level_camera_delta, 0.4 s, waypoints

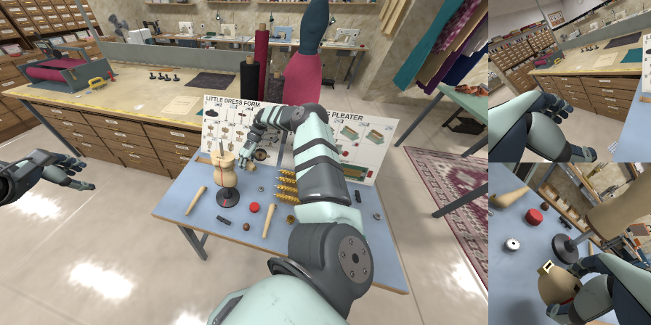R 17 547 516, -1 100 -2, -65 -2 -76, 42, tips 12 12 105, 20 66 105, 5 66 105, -9 36 47. L -353 278 228, 23 89 39, 69 13 -71, 58, tips 13 -4 104, 18 -75 105, 3 -75 106, -11 -75 102. Base. Head -44 46. Camera 618, 0 72 69, 100 0 0

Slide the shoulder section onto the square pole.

R488468519499552500485t501510499i500495500m500494499r500500500 L500500500500500500499t500500500i500500500m500500500r500500500 B500500500
